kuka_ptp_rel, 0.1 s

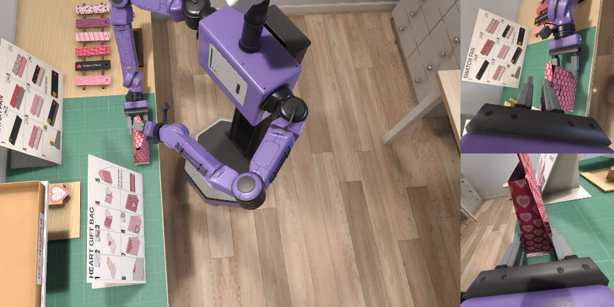R joints 81 62 40 108 73 -32 3, 422 -163 39, 46 79 -41, 87 -50 0, 54. L joints 93 29 68 116 38 28 -24, 437 -107 205, 28 -75 -60, -60 36 -72, 20. Torso joints 826. Base. Camera 674 524 1638, -29 -23 -93, -78 62 9

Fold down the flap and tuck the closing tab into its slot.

R: GRIP(48.1)
L: PTP_REL {A1 0.04, A2 -0.82, A3 -0.95, A4 -0.85, A5 1.52, A6 -0.45, A7 -0.44}
